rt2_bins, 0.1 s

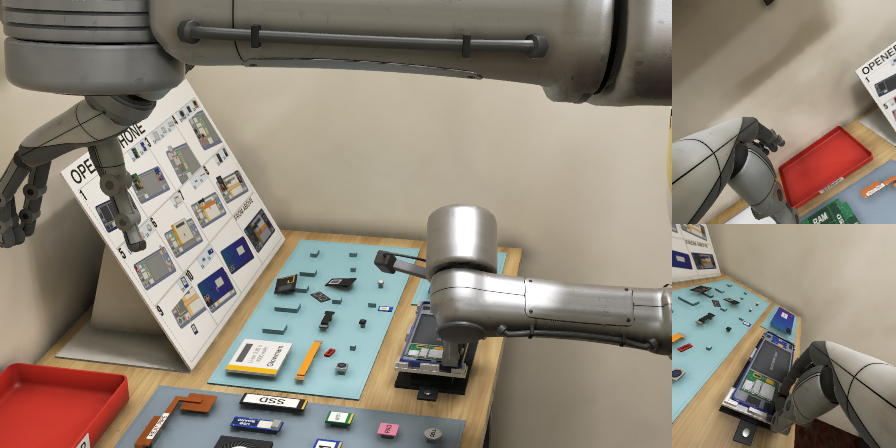R 342 -328 40, 9 -3 -100, -15 -99 1, 0, tips 18 38 122, 19 61 124, 6 47 77, -11 43 69. L 673 -25 310, 0 0 -100, -100 0 0, 104, tips 9 10 133, 25 -112 135, 6 -113 135, -11 -113 131. Base. Camera 195 876 736, 22 -89 -39, -97 -23 -2

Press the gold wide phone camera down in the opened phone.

0 128 128 128 128 128 128 247 129 128 128 128 128 128 128 128 130 128 128 129 128 128 128 128 128 128 0 128 128 128 128 128 128 128 128 128 128 128 128 128 128 128
